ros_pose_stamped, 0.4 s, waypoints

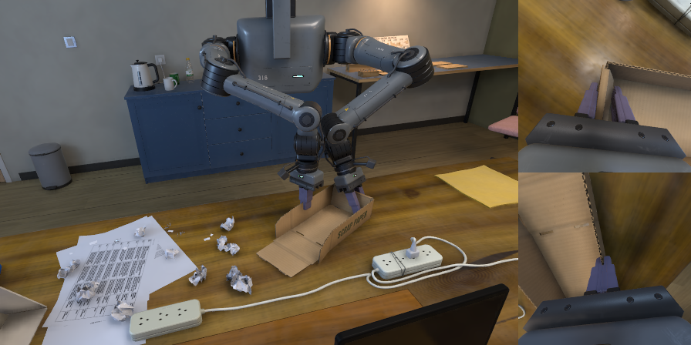R 479 53 61, 3 -1 -100, -72 -70 -2, 2. L 458 232 30, 35 33 -88, 69 -73 0, 28. Base. Camera 1355 -55 624, -89 -3 -45, -2 100 -4
right_pose: {position: {x: 0.4794, y: 0.0530, z: 0.0612}, orientation: {x: -0.920, y: 0.390, z: -0.015, w: 0.003}}
right_gripper: {position: 0.0020}
left_pose: {position: {x: 0.4577, y: 0.2319, z: 0.0299}, orientation: {x: -0.900, y: -0.359, z: -0.230, w: 0.091}}
left_gripper: {position: 0.0278}
base: {forward: 0.0000, left: 0.0000, turn_left: 0.000}

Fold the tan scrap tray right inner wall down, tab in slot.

right_pose: {position: {x: 0.4785, y: 0.0474, z: 0.0522}, orientation: {x: -0.918, y: 0.397, z: -0.023, w: -0.006}}
right_gripper: {position: 0.0000}
left_pose: {position: {x: 0.4507, y: 0.2407, z: 0.0261}, orientation: {x: -0.898, y: -0.352, z: -0.234, w: 0.120}}
left_gripper: {position: 0.0005}
base: {forward: -0.0003, left: 0.0004, turn_left: 0.001}
